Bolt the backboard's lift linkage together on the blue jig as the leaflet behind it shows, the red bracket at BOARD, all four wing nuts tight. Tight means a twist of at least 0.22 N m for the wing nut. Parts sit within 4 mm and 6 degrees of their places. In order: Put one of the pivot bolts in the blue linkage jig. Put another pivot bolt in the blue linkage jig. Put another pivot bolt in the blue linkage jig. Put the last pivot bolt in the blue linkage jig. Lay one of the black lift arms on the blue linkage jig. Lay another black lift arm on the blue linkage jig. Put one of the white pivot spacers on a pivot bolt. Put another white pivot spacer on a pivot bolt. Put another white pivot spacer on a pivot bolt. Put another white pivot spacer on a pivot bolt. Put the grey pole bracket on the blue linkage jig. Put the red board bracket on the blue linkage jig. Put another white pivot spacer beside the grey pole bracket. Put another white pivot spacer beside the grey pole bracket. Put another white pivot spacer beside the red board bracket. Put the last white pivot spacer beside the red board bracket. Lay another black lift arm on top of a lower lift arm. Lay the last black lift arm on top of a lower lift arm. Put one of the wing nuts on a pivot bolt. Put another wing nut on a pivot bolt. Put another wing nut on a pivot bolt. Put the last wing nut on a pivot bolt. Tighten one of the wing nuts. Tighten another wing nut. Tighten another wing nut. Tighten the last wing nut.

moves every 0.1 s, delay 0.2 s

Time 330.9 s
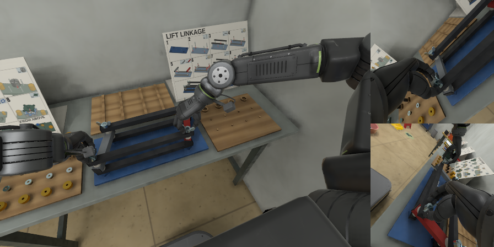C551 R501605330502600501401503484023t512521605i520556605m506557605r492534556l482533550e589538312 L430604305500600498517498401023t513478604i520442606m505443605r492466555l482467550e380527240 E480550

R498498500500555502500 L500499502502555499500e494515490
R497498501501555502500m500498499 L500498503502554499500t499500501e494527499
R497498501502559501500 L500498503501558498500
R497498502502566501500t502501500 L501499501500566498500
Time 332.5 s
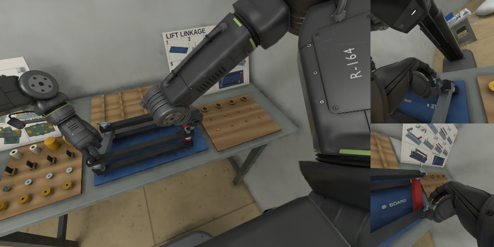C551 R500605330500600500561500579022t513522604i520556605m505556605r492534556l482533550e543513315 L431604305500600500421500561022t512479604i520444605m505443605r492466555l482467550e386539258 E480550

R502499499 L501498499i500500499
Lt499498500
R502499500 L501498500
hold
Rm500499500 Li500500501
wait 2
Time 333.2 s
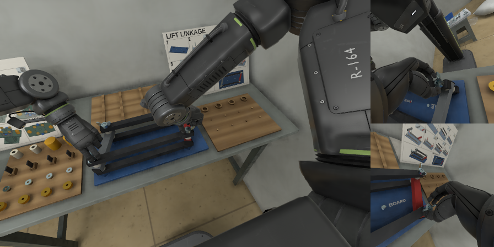C551 R500604331500600500561500579022t513522604i520556605m505557605r492534556l482533550e544513315 L431604306500600500421500561022t513478605i520443605m505443605r492466555l482467550e386539258 E480550

R501496499500476500500t500502500e506484490 L501496499500475500500i500501500
R501493498500451500500e529483489 L500493499500451501500t499498499
R501489496500432500500e560496493 L499489499500432501500e472498449
R501487493500426500500m500501500e590527501 L498487498501426500500t500501500e475496443
R501488495500426500500t500499500e605553500 L499487499501425499500e477497445
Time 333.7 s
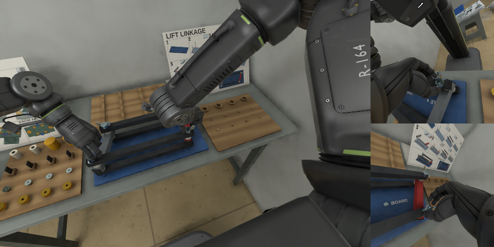C551 R500604331500600500550500587022t513522604i520556605m505556605r492534556l482533550e547509313 L431604306499600500413500549022t512478605i520444605m505443605r492466555l482467550e383538253 E480550

R502490498501427501500e602567494 L500488499501427499500t501502501e485496450
R504493500501432501500e584566487 L501491499501431498500e492491462
R505496500501436502500e559548484 L501494498502437498500e496495474
R504498499501439502500 L501497497502441499500e496505486
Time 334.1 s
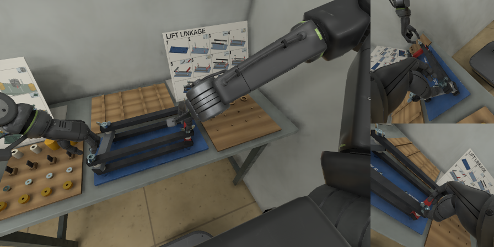C551 R500600329501600498458502591021t513523604i520556605m505557605r492534556l482533550e577522313 L429600306497600499410497457022t512478604i520444605m505443605r492466555l482467550e375536235 E480550

R502498500501441502500e520520492 L501498497502442499500e497512498
R501498501500442502500e510529501 L500499498502441500500
R501499502499438502500e501535509 L500499499502436500500
R503499501499432502500 L501499499501431501500e518482547
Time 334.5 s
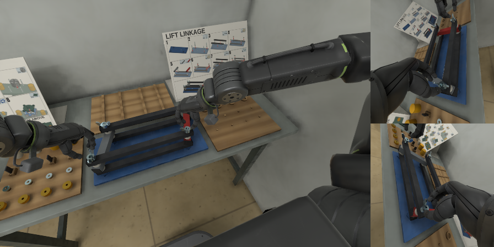C551 R501599329502600500408502539022t513522604i520556605m505557605r492534556l482533550e592534309 L429598305499600498460498408022t513478605i520444605m505443605r492466555l482467550e374536228 E480550

R502499500498427502500 L501499499501427501500e533466561
R501498499498424502500 L502499499501425502500e552444569
R500499499498426502500e451505528 L501499498501427502500e569434565
R500501499498430501500e445489525 L500500498500430503500e576438556
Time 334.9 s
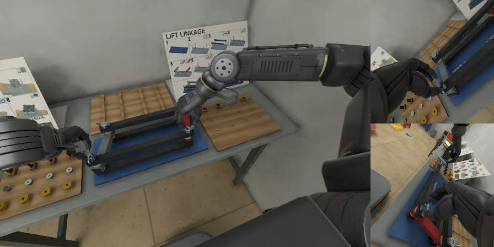C551 R502599330502600501406503465022t513522604i520556605m505557605r492534556l482533550e589543313 L430599305501600498536498407022t513478605i520444605m505443605r492466555l482467550e378532241 E480550

R500505499498442501500e444471518 L500503497500441503500e567458543
R499512499499463500500e458475511 L500511497500461503500
R499515499500492500500e482488504 L499516497500490502500
R499512498500526499500 L497513499499526501500e494500495
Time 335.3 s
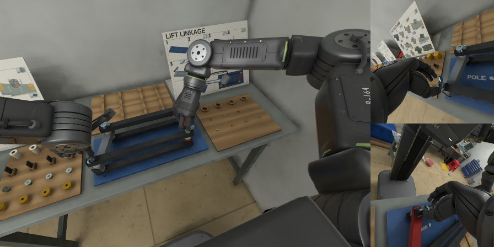C551 R502600330500600501454501411022t513522604i520556605m505557605r492534556l482533550e573541321 L430599304502600500589498454022t513478605i520444605m505443605r492466555l482467550e400513259 E480550

R500506497500553499500e540506486 L498507500499553500500e475500475
R500501497500569500500e552506479 L499502499499569500500e450515456
R499499497500574501500e552505475 L501500498500574500500e432540442
R498498498500572501500e545503475 L500500499501572500500e429559435
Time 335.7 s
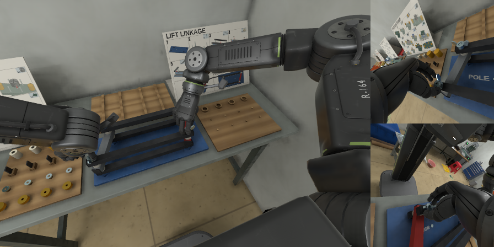C551 R502605329501600500450501414022t513522604i520556605m505557605r492534556l482533550e574538320 L430604304500600499587499450022t513478605i520444605m505443605r492466555l482467550e402512260 E480550

R497498498500569501500e534499478 L498499500502569499500i500501500e441563434
R497498498500564502500m500498500e524501483 L497499501502564500500e459553444
R497498497500559502500e517510490 L498499501501561500500
R497498498500556503500e510521497 L499499501501558499500i500502499e490512476
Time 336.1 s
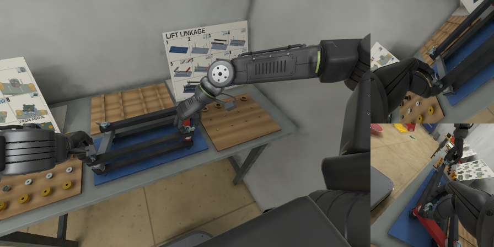C551 R502605330503600501402503480023t512522604i520556605m505558605r492534556l482533550e589539312 L430604305500600498521498402023t513478605i520442606m505443605r492466555l482467550e381527241 E480550

R498498500501556502500t501500500m500498500 L500499503502556499500t499499499e494513489
R498498502501556502500 L501498503502554498500i500503499e493527497
R498498502501560501500 L500498503502558498500
R497498502501566501500m499498500e455488526 L501498501500565498500
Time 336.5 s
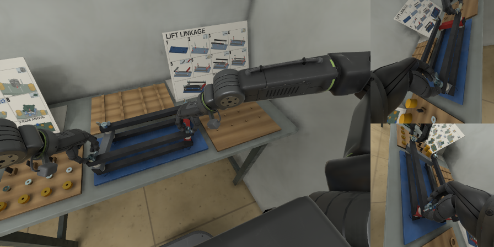C551 R501605329502600499411502546023t512522604i520556605m506557605r492534556l482533550e593543310 L430604305498600498453497412023t513479605i520443605m505443605r492466555l482467550e375535231 E480550

R498499502501571500500e433466529 L502498501500572498500
R498499502501574500500t501501500m499498499e410434521 L504498501500575497500t498499500
R501498503502576498500e397420507 L505498500500577497500e522508555
R503498504502577497500e396426492 L505498499499577497500t497499500e531491560
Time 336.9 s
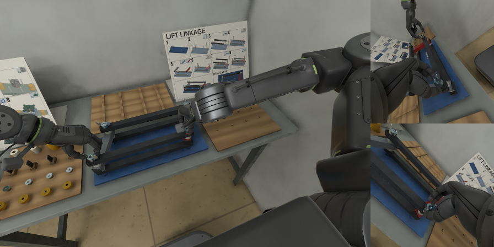C551 R500605330499600497465502594023t512521605i520556605m505557606r492534556l482533550e581540318 L429604306497600499407497464022t514478604i520443605m505443605r492466555l482467550e374543237 E480550

R504496503503565497500e418448486 L504497498499564498500i500501500e533477552
R503496501502541498500t501502500e450472488 L503497499499540499500e525478533
hold
Rm500499500 Lt498500500
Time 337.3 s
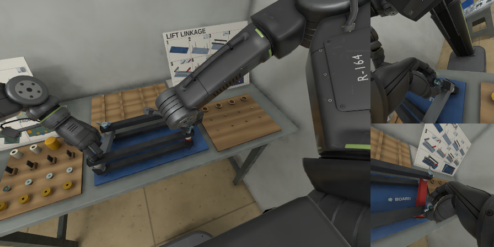C551 R500605330499600498539502592023t512521605i520556605m505556605r492534556l482533550e550517318 L431605306499600500408499540022t513478604i520444605m505443605r492466555l482467550e383542254 E480550

Rt501503499
hold
R501499499500496500500e498496498 L501498500500496500500
R501496499500476500500e507485491 L500495500500475500500
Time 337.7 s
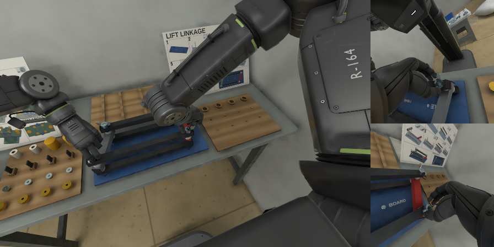C551 R500604331500600500561500579023t512521605i520556605m505556605r492534556l482533550e545514316 L431604305499600500421500561022t512478605i520444605m505443605r492466555l482467550e386539258 E480550

R501493498500452500500t501502500e529485490 L499492500501452500500
R501489497500434500500e561500494 L499489499501434500500i500499500e473499450
R501487495500427500500t501500500m500501500e590529500 L499487498501427500500t501500500e475496444
R501488495500425501500t500499500e605555499 L499487498500425499500e479496444
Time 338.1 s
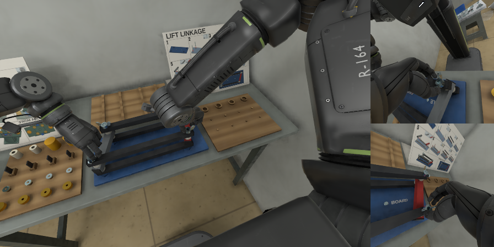C551 R500604331500600500541500591021t513523604i520556605m505555605r492534556l482533550e548511314 L431603306499600500408499540022t511478604i520445605m505443605r492466555l482467550e383538253 E480550

R503489497501425501500e602568491 L500489499501425499500t502500500
R504493500501431502500t499499500e583566485 L500492499501431499500e495481464
R505495501502437502500e557547483 L501495497502438498500e498488475
R504498500501441502500 L502497496501442499500e495505486
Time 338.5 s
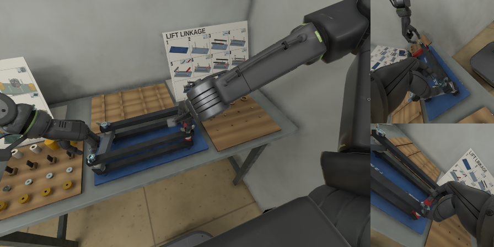C551 R500601329501600498467502594021t513523604i520556605m505556605r492534556l482533550e578523314 L430600306498600499406497466022t512478604i520444605m505443605r492466555l482467550e376535235 E480550

R502498501501441502500e518520492 L501498497502442499500e495515497
R501499501500441502500e508528501 L500498499502440500500
R502499502499436502500 L499498500502435501500
R503499501499431502500 L501498500502430501500e519485548
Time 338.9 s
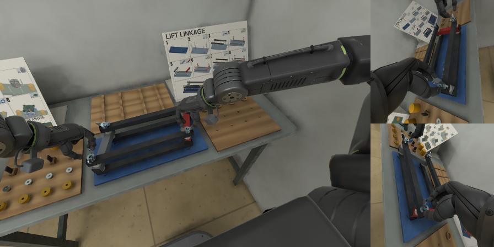C551 R501599329502600500408502539022t513522604i520556605m505556605r492534556l482533550e593535309 L430599305499600498461497408022t513478604i520443605m505443605r492466555l482467550e374535229 E480550

R502498500498426502500 L502499499502426501500e537461563
R501498499498424502500 L502499498502424502500e557440569
R500499499498426502500e449504528 L501500498501426503500e574432566
R500502499498429501500e442485525 L500501497500429503500e584437555
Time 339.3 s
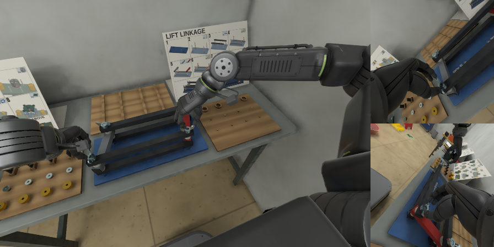C551 R502600330502600501404503473022t513522604i520556605m505556605r492534556l482533550e589543313 L430599305501600498527498404022t513478604i520443605m505443605r492466555l482467550e379531241 E480550

R500506499498443501500e444471517 L500505498500443503500e577453542
R499513499499465500500e460477510 L499512498500464503500e555475529
R499514499500498500500 L499514498500497502500e524491513
R499511498500533499500 L498511499500532501500e494498493
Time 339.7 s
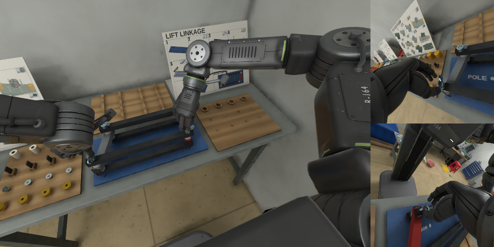C551 R502601330500600500464500407022t513522604i520556605m505556605r492534556l482533550e572540321 L430600304501600500593499463022t513478604i520443605m505443605r492466555l482467550e403510260 E480550

R500505497500558499500e545508484 L499505499499558500500e457513472
R499501497500571500500 L500502499499571499500e427536453
R498499497500573501500e551503475 L500500499500573499500e415558439
R497498498500571501500e543503475 L498500500501571499500e423568433
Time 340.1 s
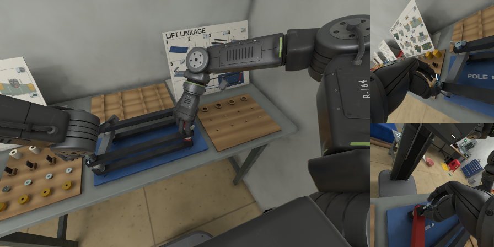C551 R502605330500600500454500411022t513522604i520556605m505556605r492534556l482533550e574538319 L430604304500600500589500455022t513478604i520443605m505443605r492466555l482467550e405508259 E480550

R497498499500568502500m500499500 L497500501502567500500i500502500e442565436
R498498499500562502500 L497499501502562500500e463549447
R498498498500556503500t501500500 L498499501502557500500
R498498498500553502500 L499499501502554499500i500502500
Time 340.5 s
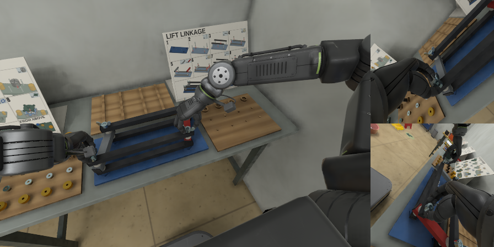C551 R502605330503600501401503484023t512522604i520556605m505557605r492534556l482533550e590538312 L431604305500600498517498402023t513478604i520442605m505443605r492466555l482467550e380528240 E480550

R498498499500553502500 L500499502502553499500t499500500i500503500e494511489
R498498501501554502500m500498499 L500498503502554499500e493526497
R498498502501558501500 L501498503501557499500
R498498503501564501500t501500501 L501499501500563498500
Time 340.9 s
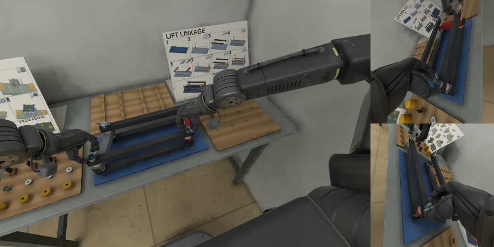C551 R501605329502600499411502546023t512522604i520556605m505558606r492534556l482533550e590534310 L430604305498600498453498412023t513478604i520443606m505443605r492466555l482467550e375534231 E480550

R498498502501570501500e439484526 L503498501500569497500t498499500
R498499502501573500500m499498499e417461520 L504498500500574497500
R499499501502574499500t501501500e404444508 L504498500500575497500i501501499e519511553
R501498502502573498500t501502499e403441493 L504498499500574498500e526499556
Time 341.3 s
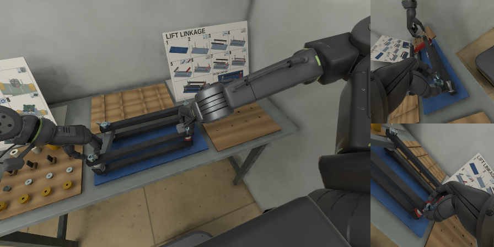C551 R500605330500600498464502593023t512521605i520556605m506557605r492534556l482533550e580534317 L430605306497600499407497462022t514478605i520444606m505443605r492466555l482467550e374543236 E480550

R502498502502565498500m500498500e415450484 L504498498499565498500t497499499e532480553
R502497501502544499500 L504497499499544499500e526476536
Rm500499500
R502498499t501503500 Lt498499500i499501500
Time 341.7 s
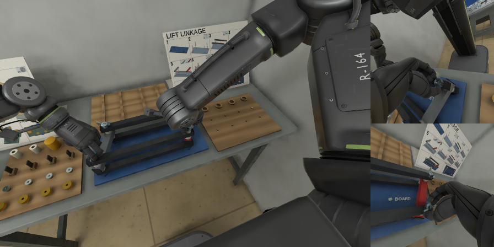C551 R500605330500600499544501590023t512521605i520556605m505556605r492534556l482533550e550516317 L431605305499600500410499544022t513478605i521444605m505443605r492466555l482467550e382543253 E480550

hold
hold
R501496499500476500500e509487492 L500496499500476500500i499500500
R501493499499451500500t501503499e529483489 L499493500500451500500i500499500
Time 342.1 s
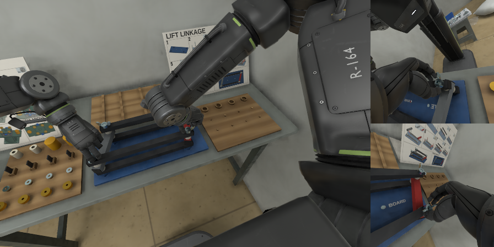C551 R500605331500600500561500579023t512521605i520556605m505556605r492534556l482533550e543512315 L431604306500600500420500560022t512479604i520444605m505443605r492466555l482467550e386539258 E480550

R501489496499432500500m500501500e562499495 L498489499501432500500e472498448
R500487494499426500500e593529502 L498487498501426500500t501500500e475494443
R501488495500424501500t500499500e608557501 L499487498501424500500e479493444
R503490498501425501500t499498500e604570493 L500488499501425499500e488486452
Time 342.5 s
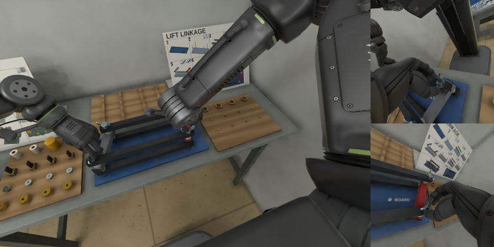C551 R500603331500600499522501598020t513524604i520556605m505556605r492534556l482533550e552509313 L431603306499600500402499521022t511478604i520444605m505443605r492466555l482467550e381538249 E480550

R505493500502431502500e583563486 L501491499501431498500e495482464
R505496500502437502500e556541483 L502494497502438498500t501500500e497489476
R504498500501441502500e532521486 L502497496501442499500e496505487
R502498500500443502500e519521493 L501499497501443499500e495517497
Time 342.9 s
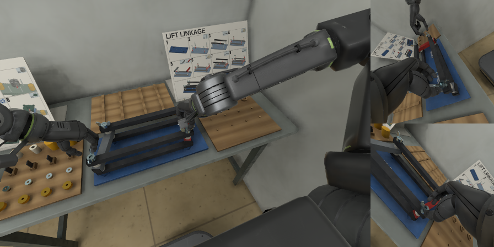C551 R500600329502600498439502579021t513523604i520556605m505557605r492534556l482533550e584527312 L429599306498600499421497439022t512478604i520443605m505443605r492466555l482467550e375534232 E480550

R500498501500443502500e511532501 L499499499502441500500
R501498501500439502500 L499498500502438501500
R503499501499434502500 L501498500502433501500e516487544
R503499500498429502500 L502498499502429501500e533465560
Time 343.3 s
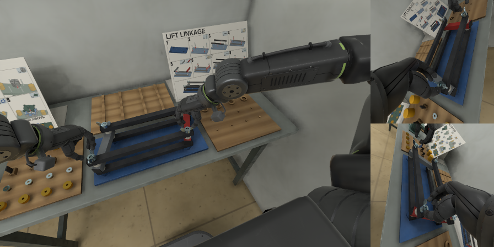C551 R501600329502600500405502531022t512522604i520556605m505557605r492534556l482533550e593536309 L430599305499600497468497405022t513478604i520443605m505443605r492466555l482467550e374536230 E480550

R501499500498426502500 L502499499502426502500e552443568
R500499499498426502500e451506528 L501500498501427503500e571433567
R500501499498429501500e444491526 L500500498500429503500e582435557
R500505499498439500500e443475519 L500503497500439503500e579448544
